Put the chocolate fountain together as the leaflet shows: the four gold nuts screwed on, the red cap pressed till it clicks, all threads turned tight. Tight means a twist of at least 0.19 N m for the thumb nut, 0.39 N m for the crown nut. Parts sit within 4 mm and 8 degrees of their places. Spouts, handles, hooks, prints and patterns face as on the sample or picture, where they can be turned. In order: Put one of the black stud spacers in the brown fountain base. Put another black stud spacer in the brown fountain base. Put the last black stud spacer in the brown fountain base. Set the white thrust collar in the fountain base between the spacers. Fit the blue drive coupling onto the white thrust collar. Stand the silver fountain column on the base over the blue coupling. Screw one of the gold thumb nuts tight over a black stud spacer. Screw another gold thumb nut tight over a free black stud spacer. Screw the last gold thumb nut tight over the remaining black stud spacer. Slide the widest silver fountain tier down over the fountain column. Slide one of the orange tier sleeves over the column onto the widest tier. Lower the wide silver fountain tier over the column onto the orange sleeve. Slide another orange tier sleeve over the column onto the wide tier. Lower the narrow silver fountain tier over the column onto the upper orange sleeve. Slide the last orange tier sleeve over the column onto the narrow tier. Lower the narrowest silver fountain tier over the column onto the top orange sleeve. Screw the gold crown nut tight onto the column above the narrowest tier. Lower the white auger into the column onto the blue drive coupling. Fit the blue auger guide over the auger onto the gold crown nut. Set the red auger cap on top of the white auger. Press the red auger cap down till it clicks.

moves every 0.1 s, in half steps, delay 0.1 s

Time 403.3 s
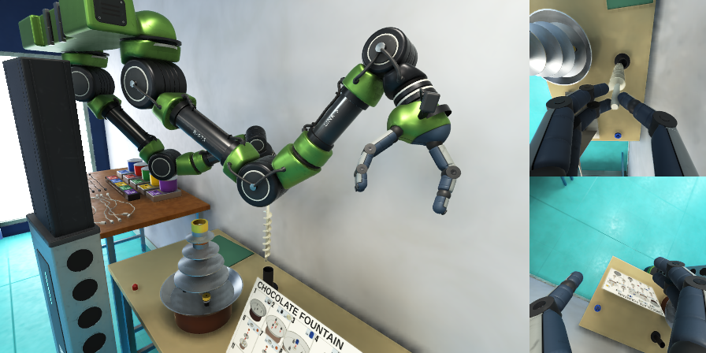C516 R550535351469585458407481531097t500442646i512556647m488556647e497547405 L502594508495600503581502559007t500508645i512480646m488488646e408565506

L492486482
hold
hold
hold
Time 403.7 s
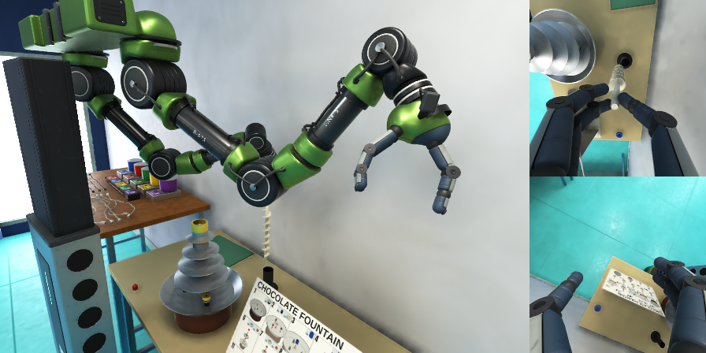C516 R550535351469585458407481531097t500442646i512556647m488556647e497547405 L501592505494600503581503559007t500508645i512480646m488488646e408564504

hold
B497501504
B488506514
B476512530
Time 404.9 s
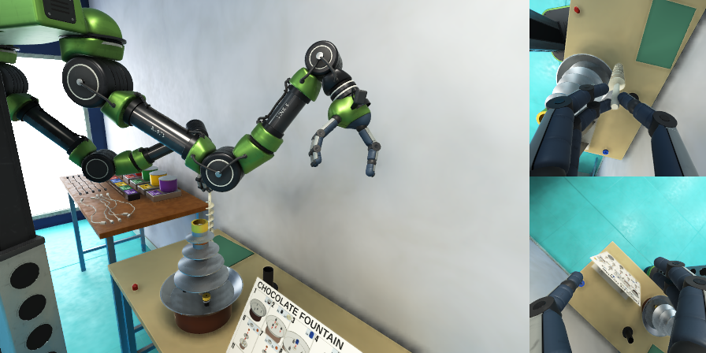C516 R539534392484585450402482500097t500442646i512556647m488556647e473547427 L444592522494600501558503582007t500508645i512480646m488488646e357564492

B474512533
B488506517
hold
hold
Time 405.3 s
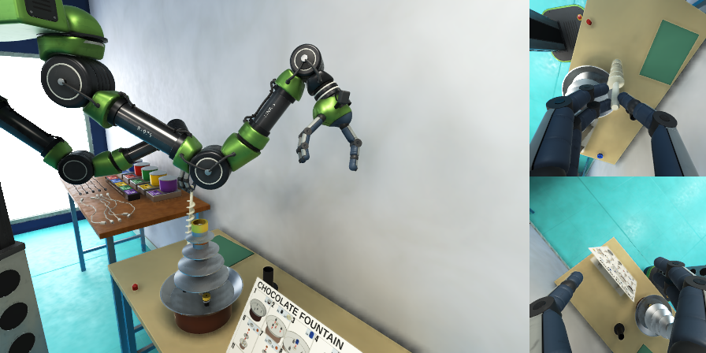C516 R533534403489585449402482489097t500442646i512556647m488556647e464547432 L425592523494600501549502587007t500508645i512480646m488488646e343563485

hold
hold
hold
hold
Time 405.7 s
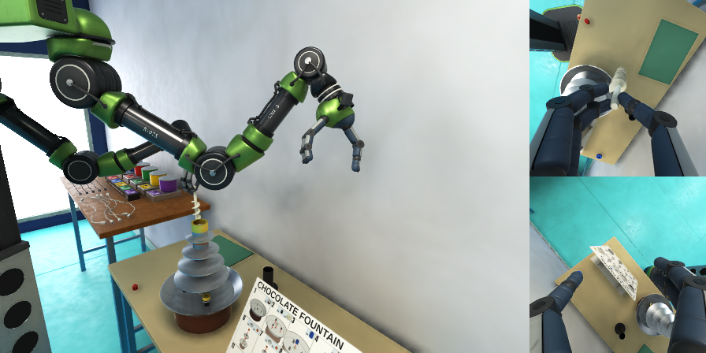C516 R536535405489585449402481490097t500442646i512556647m488556647e465547432 L428593525494600500549503587007t500508645i512480646m488488646e343564485

hold
hold
hold
hold
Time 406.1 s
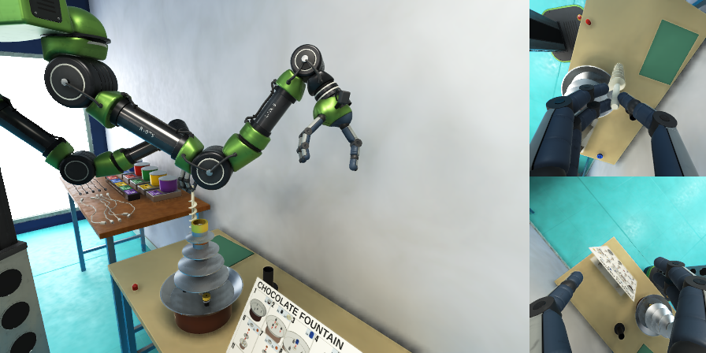C516 R534535404489585449402481490097t500442646i512556647m488556647e464547432 L426592524494600500549503587007t500508645i512480646m488488646e342564485

hold
hold
hold
L499490493
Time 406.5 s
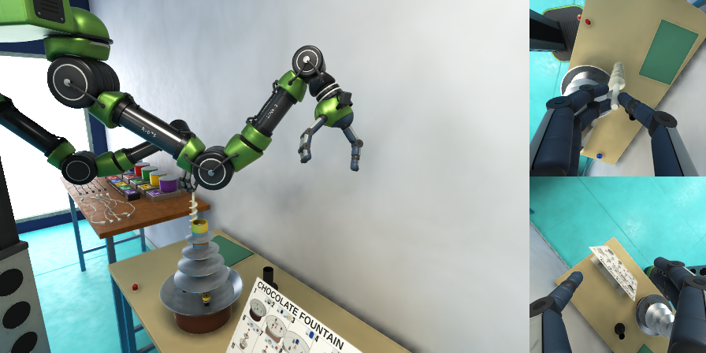C516 R535535404489585449402481490097t500442646i512556647m488556647e465547432 L427592525494600500549503587007t500508645i512480646m488488646e342564485

L503482489
L510468482500502500500
L514454474500504500500
L521438464500506500500
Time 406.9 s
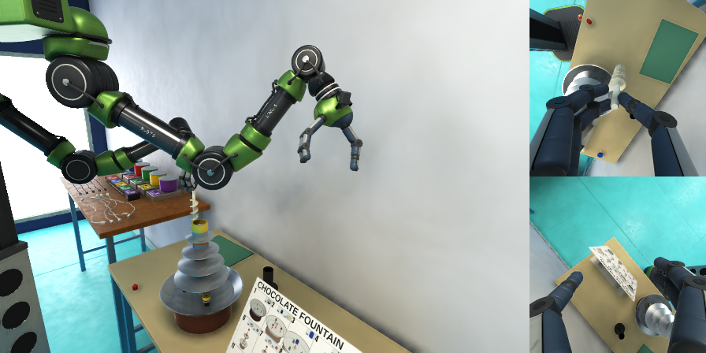C516 R534535404489585449402481490097t500442646i512556647m488556647e464547432 L428590523494600500549503587007t500508645i512480646m488488646e343563485

L522424455500510500500
L528406446500512500500
L530392437500512500500
L533382432500514500500
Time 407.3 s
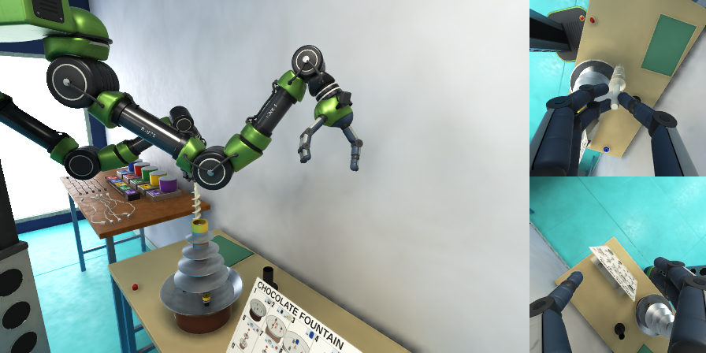C516 R534535404489585449402481490097t500442646i512556647m488556647e464547432 L432578516494600501553503584007t500508645i512480646m488488646e348559483

L532378428500514500500
L530374423499514499500
L527374421499514499500
L523374416497512497500
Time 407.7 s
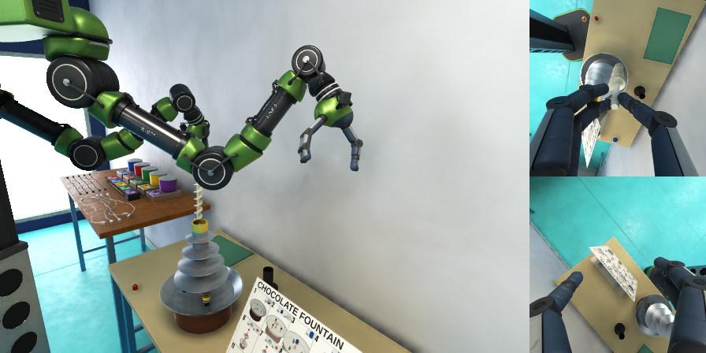C516 R535535404489585449402481490097t500442646i512556647m488556647e464547432 L437560505494600501559503580007t500508645i512480646m488488646e356550479

L519378415499510496500
L516386409501508496500
L513400407504508496500
L508424415499506493500
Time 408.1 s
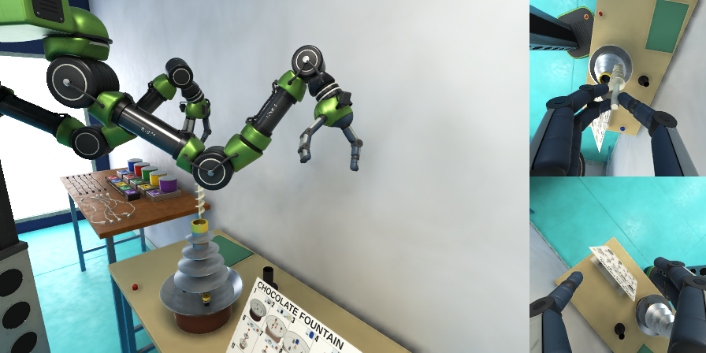C516 R534535404489585449402481490097t500442646i512556647m488556647e464547432 L441541492496600501564502577007t500508645i512480646m488488646e363539473

L505444429493504493500
L502460441489502494500
L501470448
L500488460
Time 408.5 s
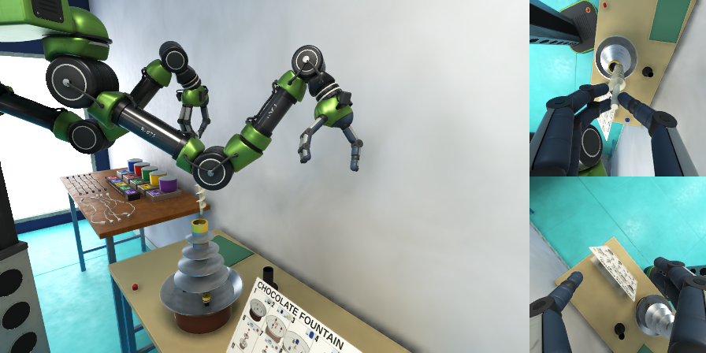C516 R534535404489585449402481490097t500442646i512556647m488556647e464547432 L443532481499600498566502575007t500508645i512480646m488488646e366534468

L497504475
L497510486
hold
hold
